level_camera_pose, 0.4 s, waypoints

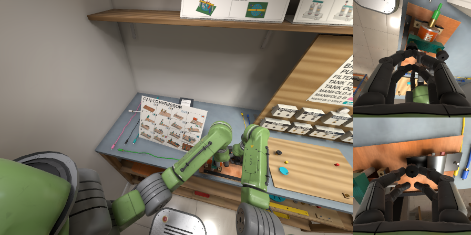R 332 680 292, 0 100 0, 95 0 -31, 23, tips 18 -20 146, 18 20 146, -18 11 144, -18 -12 144. L 222 608 256, 26 97 1, 0 -1 100, 0, tips 18 4 145, 18 -5 146, -18 -5 146, -18 5 146. Base. Camera 750, 0 74 67, 100 0 0
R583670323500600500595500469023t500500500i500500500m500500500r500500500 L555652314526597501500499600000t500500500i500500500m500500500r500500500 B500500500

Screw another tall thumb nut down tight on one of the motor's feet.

R581670325500600500555500417006t501522491i500469486m500479489r500521489 L555655314526597500500500600000t500483492i500527486m500524486r500476486
